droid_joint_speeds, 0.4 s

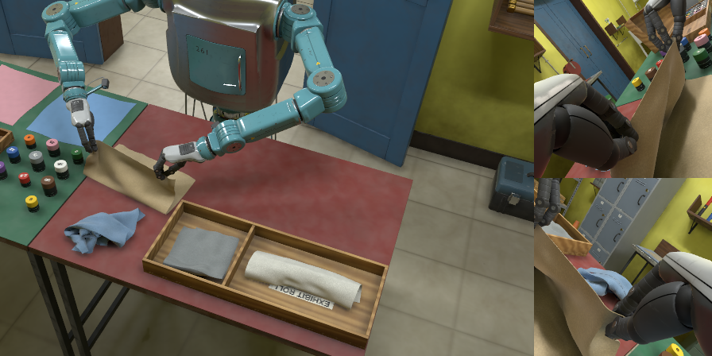R joints 63 60 -61 109 60 -30 24, 583 -189 866, 24 35 -90, 81 43 39, 0, tips 13 39 126, 19 49 125, 5 49 126. L joints 101 37 -110 94 104 -9 -9, 590 40 857, 13 -39 -91, -56 73 -39, 0, tips 14 -46 122, 20 -53 125, 4 -55 125. Torso joints 209. Base. Camera 1621 640 2025, -68 -20 -70, -34 94 6

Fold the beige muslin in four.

[-0.53, 0.19, 0.24, 0.35, -0.76, 0.30, 0.44, 1.00, 0.000, 0.000, 0.000, 0.000, 0.000, 0.000, 0.000, 0.000, 0.000, 0.52, -0.16, -1.04, 0.39, 0.42, 1.09, -0.21, 1.00, 0.000, 0.000, 0.000, 0.000, 0.000, 0.000, 0.000, 0.000, 0.000, -0.001, 0.000, 0.000, 0.000]
